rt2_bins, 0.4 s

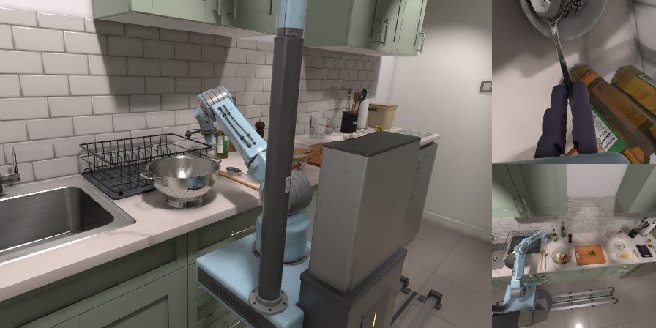R 754 -276 984, 36 -41 -83, 80 -33 51, 7. Base. Camera -441 653 1351, 68 -67 -29, -69 -72 5

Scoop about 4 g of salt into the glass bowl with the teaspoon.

0 121 134 120 166 137 88 254 128 128 128
